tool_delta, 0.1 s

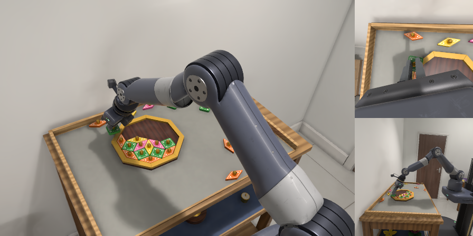R -190 755 785, -38 88 28, 60 0 80, 12. Base. Camera 831, 3 67 74, 100 -4 0

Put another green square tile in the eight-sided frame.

R472527492503500495496 B500500500
